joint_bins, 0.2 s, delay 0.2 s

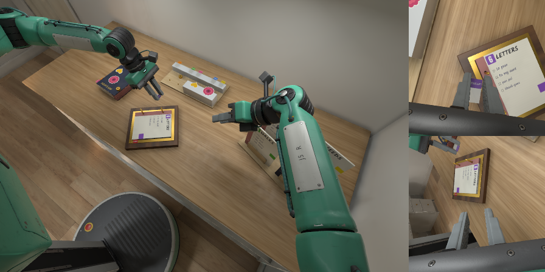R joints 77 44 -86 85 -48 73 -25, 595 -136 187, -31 71 -63, 70 -28 -65, 24. L joints 64 48 -77 110 78 -65 -16, 559 144 105, 12 -40 -91, -96 -27 0, 18. Torso joints 663. Base. Camera 344 -337 659, 33 36 -87, 70 -71 -3

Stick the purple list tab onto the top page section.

134 128 129 111 116 134 99 56 126 122 121 138 135 118 89 37 129 128 128 128
